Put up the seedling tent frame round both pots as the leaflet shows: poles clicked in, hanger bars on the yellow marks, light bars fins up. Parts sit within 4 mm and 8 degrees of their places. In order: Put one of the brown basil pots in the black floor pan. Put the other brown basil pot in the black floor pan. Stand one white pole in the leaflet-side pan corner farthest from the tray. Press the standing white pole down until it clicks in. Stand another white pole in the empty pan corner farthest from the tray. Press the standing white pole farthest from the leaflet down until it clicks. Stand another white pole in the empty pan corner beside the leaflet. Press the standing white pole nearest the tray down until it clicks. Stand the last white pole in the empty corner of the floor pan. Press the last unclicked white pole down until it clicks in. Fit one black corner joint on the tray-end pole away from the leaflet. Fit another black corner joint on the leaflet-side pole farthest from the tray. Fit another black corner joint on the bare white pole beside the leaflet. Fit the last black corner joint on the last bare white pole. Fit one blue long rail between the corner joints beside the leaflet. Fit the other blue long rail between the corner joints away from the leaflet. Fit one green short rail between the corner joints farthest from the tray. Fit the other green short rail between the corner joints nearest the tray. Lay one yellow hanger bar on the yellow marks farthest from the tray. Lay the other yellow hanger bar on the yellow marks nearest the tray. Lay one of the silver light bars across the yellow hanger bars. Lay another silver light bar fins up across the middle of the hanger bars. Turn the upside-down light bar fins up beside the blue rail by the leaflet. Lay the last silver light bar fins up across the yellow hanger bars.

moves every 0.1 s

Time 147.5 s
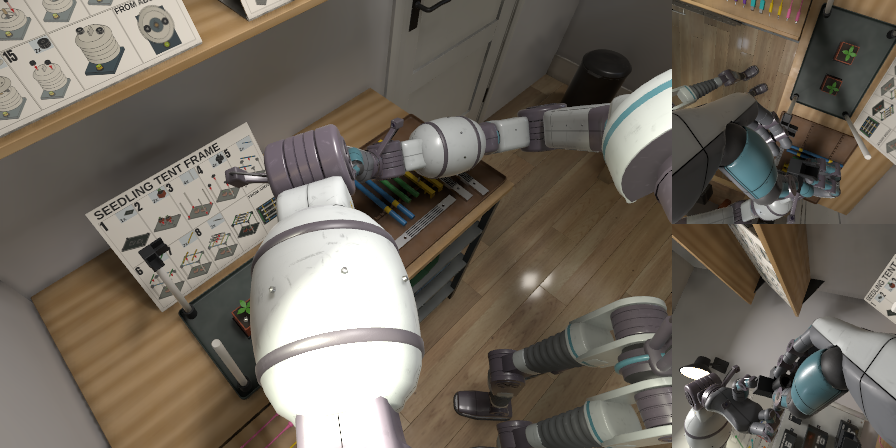C556 R498651380496453412402484513013t522543653i534577655m508575654e631696458 L497640362504547588477414546041t521473653i534412654m509412654e518591219

hold
L499501502500500499500
L499502504499499497500
L499503507499497495500
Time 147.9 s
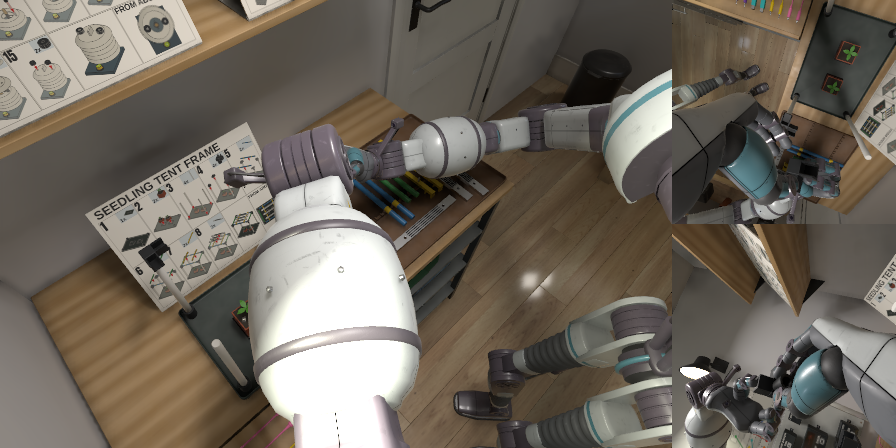C556 R498652380496453412402484513012t522543652i535575654m508575654e632696458 L496640363505547588475415547041t521473653i534412654m509412654e517592220

R500500500 L499504510498496493500
L499508515498497494500
L499510518499498496500
L500509516500499498500
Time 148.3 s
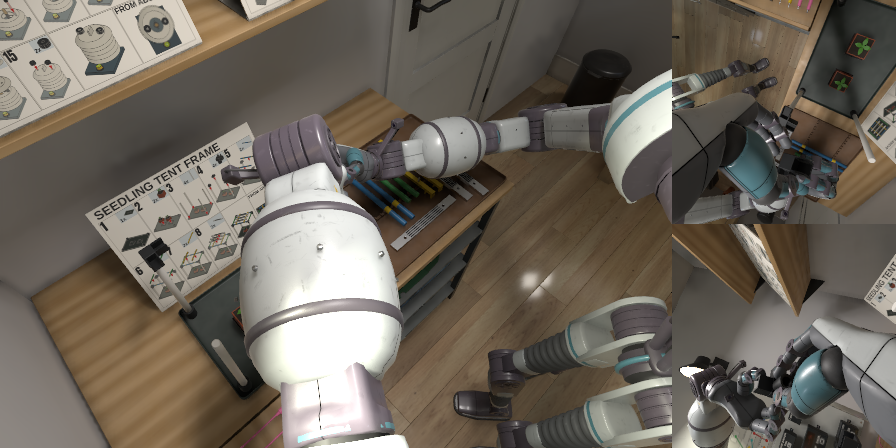C556 R498652380496453412402484513012t522543652i535575654m508575654e632696458 L496643369505549587466419547041t521473653i534412654m509412654e515593227

L500505511
L501502505
hold
hold
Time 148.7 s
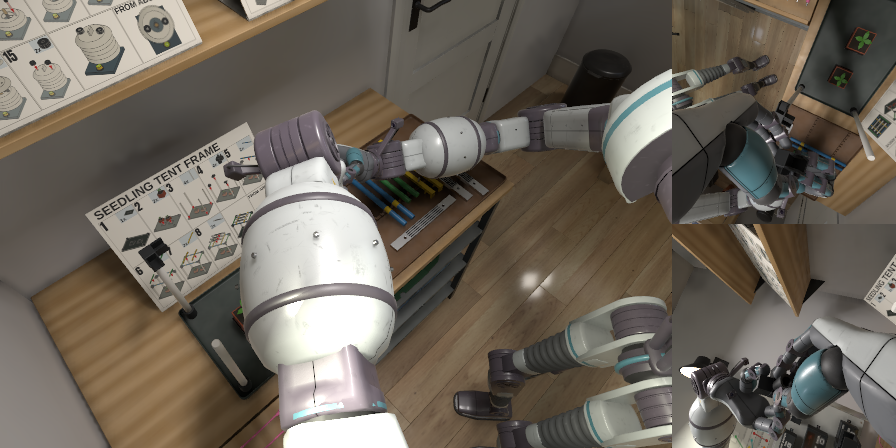C556 R498651380496453412402484513012t522543652i535575654m508575654e632696458 L496645372505549587466419547041t521473653i534412654m509412654e514594230

Lt500499500i500501500
Lt500495500i500505500m500504500
Lt500492500i500508500m500507500
Lt500489500i500511500m500510500
